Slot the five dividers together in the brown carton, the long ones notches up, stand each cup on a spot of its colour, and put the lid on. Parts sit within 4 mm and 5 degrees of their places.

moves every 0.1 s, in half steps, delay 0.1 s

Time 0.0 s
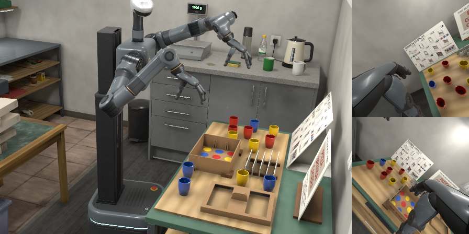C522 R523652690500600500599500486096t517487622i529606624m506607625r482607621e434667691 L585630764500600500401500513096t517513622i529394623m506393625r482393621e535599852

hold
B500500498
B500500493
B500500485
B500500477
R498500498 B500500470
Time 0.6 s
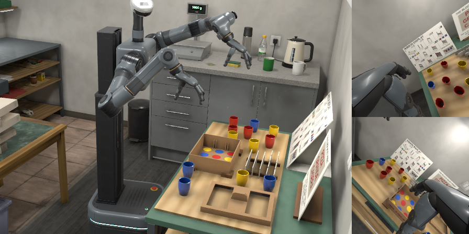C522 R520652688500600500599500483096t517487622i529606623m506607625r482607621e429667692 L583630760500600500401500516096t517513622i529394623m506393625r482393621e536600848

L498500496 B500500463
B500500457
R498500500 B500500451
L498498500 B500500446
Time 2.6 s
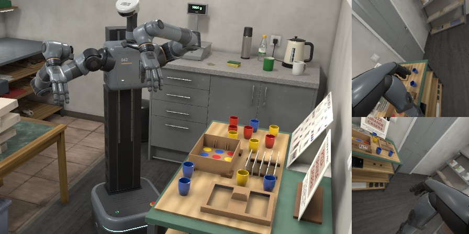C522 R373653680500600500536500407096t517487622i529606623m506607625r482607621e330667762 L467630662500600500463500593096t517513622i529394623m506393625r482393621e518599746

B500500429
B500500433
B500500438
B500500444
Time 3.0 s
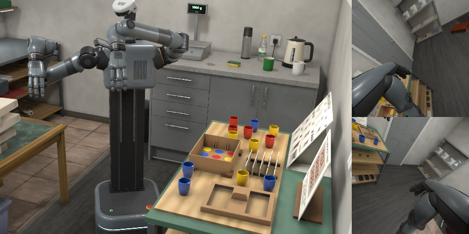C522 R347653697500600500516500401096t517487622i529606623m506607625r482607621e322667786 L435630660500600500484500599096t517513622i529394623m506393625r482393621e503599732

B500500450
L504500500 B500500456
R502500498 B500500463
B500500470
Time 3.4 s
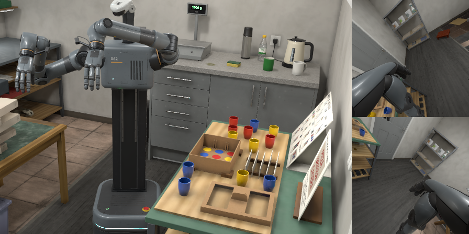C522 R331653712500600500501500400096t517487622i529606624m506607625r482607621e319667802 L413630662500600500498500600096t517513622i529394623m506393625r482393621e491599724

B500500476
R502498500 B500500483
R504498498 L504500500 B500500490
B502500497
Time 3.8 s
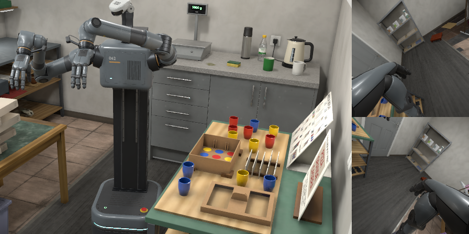C522 R325652719500600500494500400096t517487622i529606624m506607625r482607621e319667808 L403630664500600500505500600096t517513622i529394623m506393625r482393621e487599721

B508500501
L502500498 B518500501
B529500501
R498504492 B539500501
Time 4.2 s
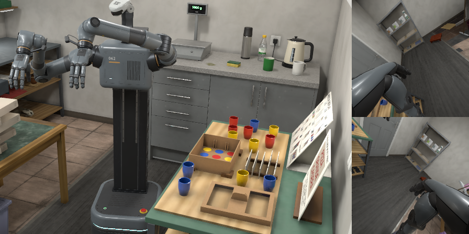C522 R325652715500600499494499400096t517487622i529606624m506607625r482607621e318667801 L403629660500600499505501600096t517513622i529394623m506393625r482393621e487599714

B548500501
B555500500
B561500500
B565500500
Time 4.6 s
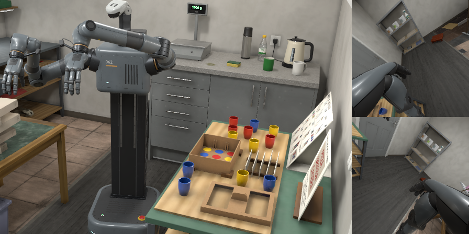C522 R324652696500600500494500400096t517487622i529606624m506607625r482607621e318667785 L403629641500600499505501600096t517513622i529394623m506393625r482393621e486599698

B567500500
B568500500
B566500500
B563500501
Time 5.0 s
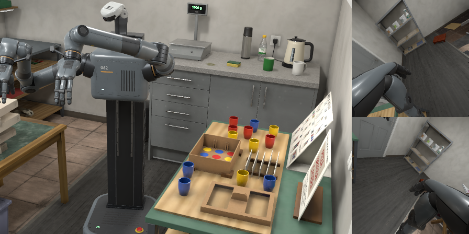C522 R322653663500600500494500400096t517487622i529606623m506607625r482607621e316667749 L401630608500600500505500600096t517513622i529394623m506393625r482393621e484599662

B558500501
B551500500
B542500500
B533500500
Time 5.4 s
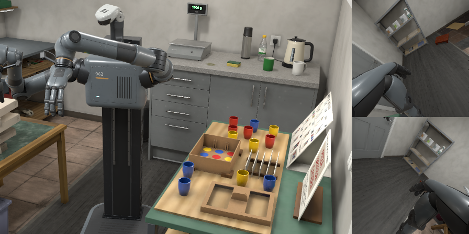C522 R321653639500600500495500400096t517487622i529606623m506607625r482607621e315667726 L400630584500600500505500600096t517513622i529394623m506393625r482393621e483599640

B523500500
B512500500
B504500502
B500500507
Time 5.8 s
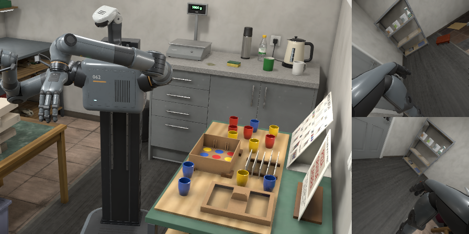C522 R321653630500600500495500400096t517487622i529606623m506607625r482607621e315667720 L400630575500600500505500600096t517513622i529394623m506393625r482393621e483600633

B499500515
B499500524
R504500496 L504502496 B500500533
R504500496 B501500540
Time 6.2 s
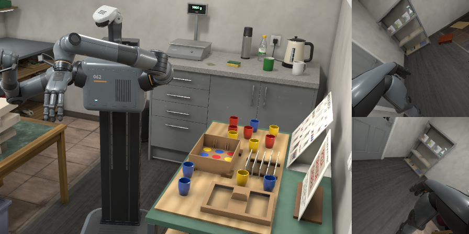C522 R325652626500600500500500400096t517487622i529606623m506607625r482607621e315667712 L407629575500600499500501600096t517513622i529394623m506393625r482393621e489599637

B500500547
L504498500 B500500552
B500500558
R502498500 B500500563
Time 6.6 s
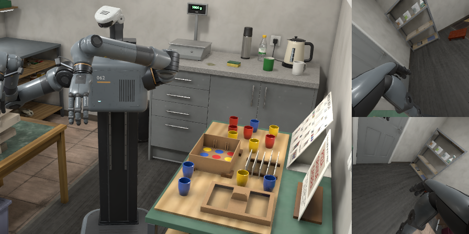C522 R341652610500600500514500401096t517487622i529606623m506607625r482607621e318667694 L430629572500600500485500599096t517513622i529394623m506393625r482393621e502599646

B500500569
B500500574
R502500500 B500500578
L502500502 B500500581
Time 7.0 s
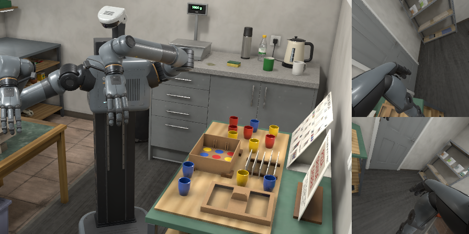C522 R364652595501600500532500405096t517487622i529606623m506607625r482607621e325666676 L457630573500600500468500595096t517513622i529394623m506393625r482393621e514599657

B500500583
B500500584
B500500584
B500500585
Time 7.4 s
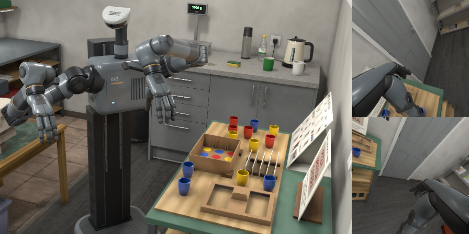C522 R402653580500600500556500417096t517487622i529606623m506607625r482607621e345666644 L498630585500600500443500582096t517513622i529394623m506393625r482393621e530600684

B500500584
B500500582
B500500579
B500500576
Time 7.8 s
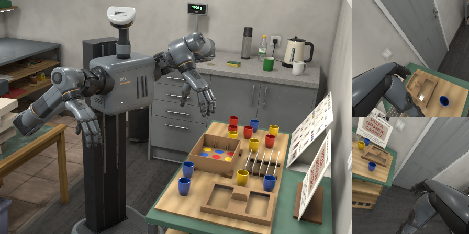C522 R438653576500600500575500434096t517487622i529606623m506607625r482607621e367666624 L530630605500600500425500566096t517513622i529394623m506393625r482393621e537600708

B500500572
B500500567
B500500562
B500500556
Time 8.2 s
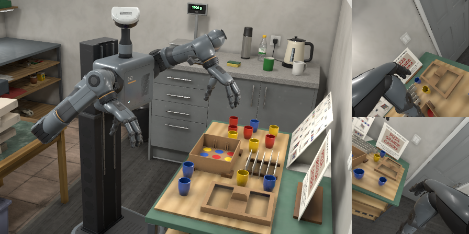C522 R470652580500600500587500451096t517487622i529606623m506607625r482607621e389666612 L553630627500600500412500548096t517513622i529394623m506393625r482393621e539600729

B500500550
R498500500 B500500542
L498498498 B500500535
R496500500 B500500527
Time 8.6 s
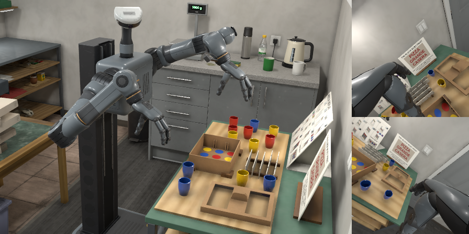C522 R490652587500600500593500464096t517487622i529606623m506607625r482607621e404666607 L566630645500600500406500535096t517513622i529394623m506393625r482393621e537600743

B500500520
L498500498 B500500512
R498500498
L498500498
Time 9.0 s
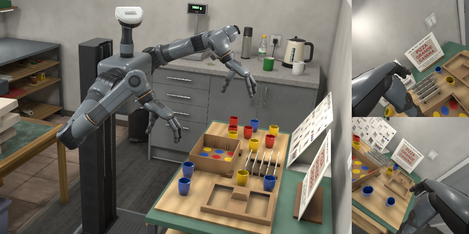C522 R497652590500600500595500469096t517487622i529606623m506607625r482607621e409667606 L570629652500600500405500530096t517513622i529394623m506393625r482393621e536599747

hold
hold
hold
hold
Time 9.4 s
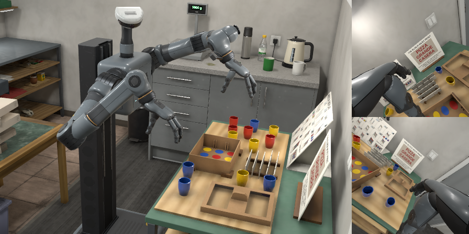C522 R496653589500600500595500469096t517487622i529606623m506607625r482607621e409667606 L570629651500600500405500530096t517513622i529394623m506393625r482393621e536599747

hold
Lr501511502
Lr504542495
Lr505564468
Lr504554450
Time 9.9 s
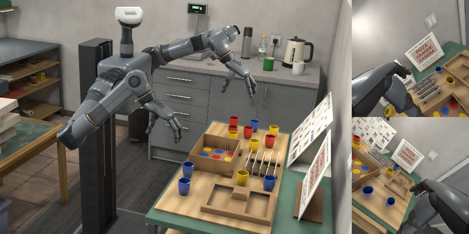C522 R496653589500600500595500469096t517487622i529606623m506607625r482607621e409667606 L570629651500600500405500530096t517513622i529394623m506393625r484420621e536599747

Lr501526455
Lr500505476
Lr500501492
Lr500500495
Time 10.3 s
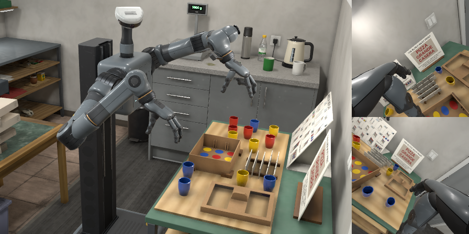C522 R496653589500600500595500469096t517487622i529606623m506607625r482607621e409667606 L570630651500600500405500530096t517513622i529394623m506393625r487461571e536599747

Lr500499496
Rr501490501
Rr504458495
Rr505436468
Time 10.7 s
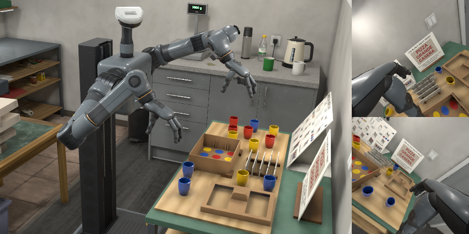C522 R496653589500600500595500469096t517487622i529606623m506607625r483593622e409667606 L570630651500600500405500530096t517513622i529394623m506393625r487460567e536599747

Rr504447448
Rr501474453
Rr500496474
Rr500500492
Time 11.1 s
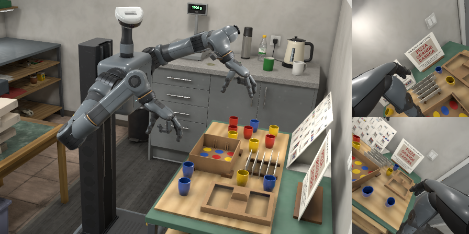C522 R496653589500600500595500469096t517487622i529606623m506607625r487540570e409667606 L570630651500600500405500530096t517513622i529394623m506393625r487460567e536599747

Rr500500497
hold
L496502498498502502500
L492504492494504506500
L486506488488506510500e506506508
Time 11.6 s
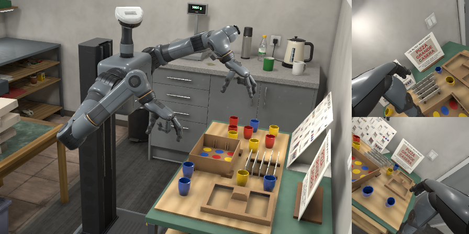C522 R496653589500600500595500469096t517487622i529606623m506607625r487540567e409667606 L569630651499600499405500531096t517513622i529394623m506393625r487460567e536600747

L482506482484508514500e506506512
L474506478480510520500e508508514
L468502474476512524500e512514516
L462498471470512528500e514518520
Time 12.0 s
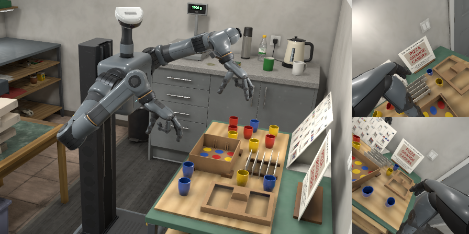C522 R496652589500600500595500469096t517487622i529606623m506607625r487540567e409667606 L564631646487598487408493538096t517513622i529394623m506393625r487460567e538602750

L460492469466510532500e514520524
L458482469460510535500e514520530
L456468471455508539500e516524532
L460454475451504545500e516528534
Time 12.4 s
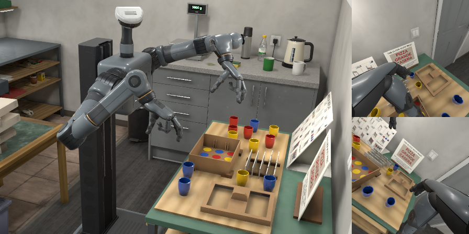C522 R496653589500600500595500469096t517487622i529606623m506607625r487540567e409667606 L554628639463585464414483549096t517513622i529394623m506393625r487460567e541606755

L470440480447500549500e515530536
L482428486443496553500e513530542
L500414496441490559500e513534540
L524406508441484565500e511536544
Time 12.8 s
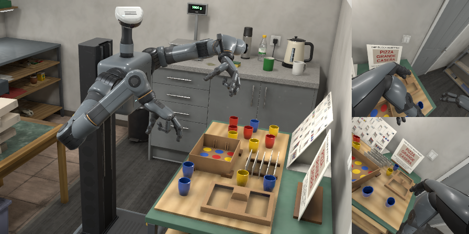C522 R496653589500600500595500469096t517487622i529606623m506607625r487540567e409667606 L547613633438546437422473557096t517513622i529394623m506393625r487460567e544612763

L552404521441478569500e509536546
L580410535441470573500e507538548
L599422543443464579500e505540544
L601442541449462587500e504540532
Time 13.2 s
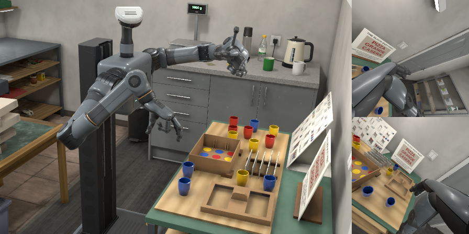C522 R496653589500600500595500469096t517487622i529606623m506607625r487540567e409667606 L560590638444482419429459558096t517513622i529394623m506393625r487460567e545620773

L582468523453464593500e504538514
L544490499457470597500e504534488
L506512476463480599500e504532472
L480526466463484599500e503526458
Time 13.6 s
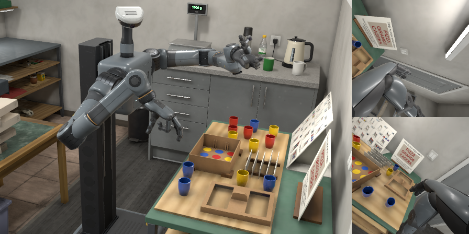C522 R497653590500600500595500469096t517487622i529606623m506607625r487540567e408666607 L576583642495433426453436561096t517513622i529394623m506393625r487460567e546627772

L470538474465484600500e501524456
L476550496467482600500e502522468
L500552530467474600500e500516486
L531564572469464598500e502514512
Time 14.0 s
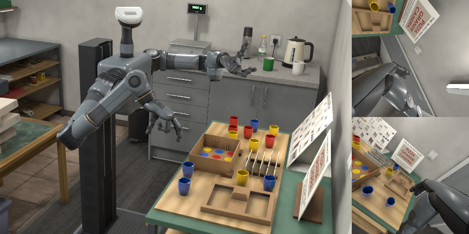C522 R496653589500600500595500469096t517487622i529606623m506607625r487540567e409667606 L574592639555436447495434575096t517513622i529394623m506393625r487460567e546631766

L560576617471454602500e501508544
L586596655471444608500e497514572
L592612667471444608500e493524580
L584622657469448604500e487532580
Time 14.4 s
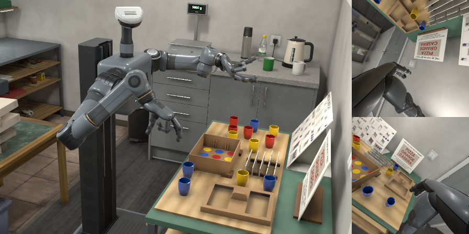C522 R496653589500600500595500469096t517487622i529606623m506607625r487540567e409667606 L590612667598490485510456589096t517513622i529394623m506393625r487460567e545635779

L568622637467452596500e481538576
L550616623467456590500e477532572
L530604610469460582500
L513590600469460576500
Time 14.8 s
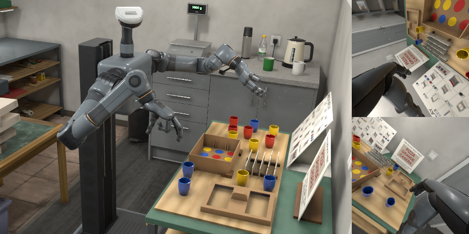C522 R496653589500600500595500469096t517487622i529606623m506607625r487540567e409667606 L602640697582557510500483599096t517513622i529394623m506393625r487460567e541643795

L501578590471462568500e473522554
L491564578475466562500e473514550
L485550568477470556500e473512544
L481540558481472548500e475510538
